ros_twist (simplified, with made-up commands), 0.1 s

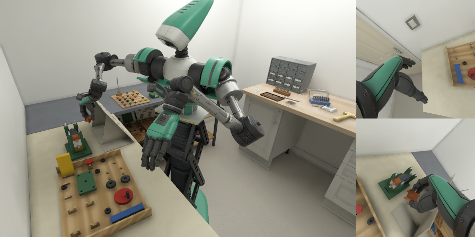R 325 -379 1100, -2 0 -100, 7 -100 0, 23, tips 15 28 124, 25 65 125, 6 65 125, -10 42 56, -22 42 51. L 495 226 1234, 0 0 -100, -100 0 0, 96, tips 15 12 123, 21 -106 124, 4 -106 125, -13 -107 122, -28 -104 102. Base. Camera 881 543 1631, -74 -47 -48, -54 84 2

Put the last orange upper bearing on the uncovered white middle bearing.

right_twist: {linear: {x: 0.029, y: -0.233, z: -0.004}, angular: {x: -0.04, y: -0.05, z: -0.52}}
right_gripper: {position: 0.008}
right_thumb: {thumb_x: 0.000, thumb_y: 0.000, thumb_z: 0.000}
right_index: {index_x: 0.000, index_y: 0.000, index_z: 0.000}
right_middle: {middle_x: 0.000, middle_y: 0.000, middle_z: 0.000}
right_ring: {ring_x: 0.000, ring_y: 0.000, ring_z: 0.000}
right_little: {little_x: 0.000, little_y: 0.000, little_z: 0.000}
left_twist: {linear: {x: 0.000, y: 0.000, z: 0.000}, angular: {x: 0.00, y: 0.00, z: 0.00}}
left_gripper: {position: 0.096}
left_thumb: {thumb_x: 0.000, thumb_y: 0.000, thumb_z: 0.000}
left_index: {index_x: 0.000, index_y: 0.000, index_z: 0.000}
left_middle: {middle_x: 0.000, middle_y: 0.000, middle_z: 0.000}
left_ring: {ring_x: 0.000, ring_y: 0.000, ring_z: 0.000}
left_little: {little_x: 0.000, little_y: 0.000, little_z: 0.000}
cmd_vel: {linear: {x: 0.000, y: 0.000}, angular: {z: 0.00}}
